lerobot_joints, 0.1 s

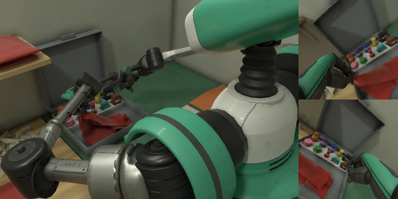R joints 97 40 -104 95 -134 52 -106, 621 -115 154, 13 6 -99, 99 3 14, 0, tips 20 69 111, 22 80 129, 4 35 116, -10 43 56, -22 42 51. L joints 75 35 -77 93 35 -67 66, 621 91 153, 14 -5 -99, -99 -3 -13, 0, tips 15 -38 125, 23 -50 126, 6 -49 126, -10 -42 56, -22 -42 51. Torso joints 258. Base. Camera -194 457 789, 63 -53 -56, -64 -77 0
{"right_j1.pos": 96.8, "right_j2.pos": 39.9, "right_j3.pos": -104.4, "right_j4.pos": 94.6, "right_j5.pos": -133.8, "right_j6.pos": 52.0, "right_j7.pos": -105.9, "right_grip.pos": 0, "right_thumb_x.pos": 19.6, "right_thumb_y.pos": 69.3, "right_thumb_z.pos": 111.1, "right_index_x.pos": 21.7, "right_index_y.pos": 80.2, "right_index_z.pos": 129.2, "right_middle_x.pos": 4.3, "right_middle_y.pos": 34.8, "right_middle_z.pos": 115.6, "right_ring_x.pos": -9.9, "right_ring_y.pos": 43.0, "right_ring_z.pos": 55.8, "right_little_x.pos": -21.9, "right_little_y.pos": 41.6, "right_little_z.pos": 50.8, "left_j1.pos": 75.2, "left_j2.pos": 35.4, "left_j3.pos": -76.9, "left_j4.pos": 93.1, "left_j5.pos": 34.7, "left_j6.pos": -66.5, "left_j7.pos": 65.6, "left_grip.pos": 0, "left_thumb_x.pos": 14.9, "left_thumb_y.pos": -37.9, "left_thumb_z.pos": 124.8, "left_index_x.pos": 23.3, "left_index_y.pos": -50.2, "left_index_z.pos": 125.7, "left_middle_x.pos": 5.9, "left_middle_y.pos": -48.6, "left_middle_z.pos": 125.8, "left_ring_x.pos": -9.8, "left_ring_y.pos": -42.5, "left_ring_z.pos": 55.9, "left_little_x.pos": -21.8, "left_little_y.pos": -41.5, "left_little_z.pos": 51.1, "t1.pos": 257.8, "forward.pos": 0.0, "left.pos": 0.0, "turn_left.pos": 0.0}

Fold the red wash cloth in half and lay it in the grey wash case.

{"right_j1.pos": 96.8, "right_j2.pos": 39.9, "right_j3.pos": -104.4, "right_j4.pos": 94.6, "right_j5.pos": -133.8, "right_j6.pos": 52.0, "right_j7.pos": -105.9, "right_grip.pos": 0, "right_thumb_x.pos": 17.6, "right_thumb_y.pos": 58.3, "right_thumb_z.pos": 116.1, "right_index_x.pos": 22.7, "right_index_y.pos": 67.2, "right_index_z.pos": 125.2, "right_middle_x.pos": 6.3, "right_middle_y.pos": 48.8, "right_middle_z.pos": 121.6, "right_ring_x.pos": -9.9, "right_ring_y.pos": 41.0, "right_ring_z.pos": 62.8, "right_little_x.pos": -20.9, "right_little_y.pos": 39.6, "right_little_z.pos": 56.8, "left_j1.pos": 75.2, "left_j2.pos": 35.4, "left_j3.pos": -76.9, "left_j4.pos": 93.1, "left_j5.pos": 34.7, "left_j6.pos": -66.5, "left_j7.pos": 65.6, "left_grip.pos": 0, "left_thumb_x.pos": 19.3, "left_thumb_y.pos": -73.8, "left_thumb_z.pos": 106.4, "left_index_x.pos": 18.4, "left_index_y.pos": -32.9, "left_index_z.pos": 116.9, "left_middle_x.pos": 4.3, "left_middle_y.pos": -31.7, "left_middle_z.pos": 115.1, "left_ring_x.pos": -9.9, "left_ring_y.pos": -42.6, "left_ring_z.pos": 55.6, "left_little_x.pos": -21.2, "left_little_y.pos": -40.9, "left_little_z.pos": 51.8, "t1.pos": 257.8, "forward.pos": 0.0, "left.pos": 0.0, "turn_left.pos": 0.0}
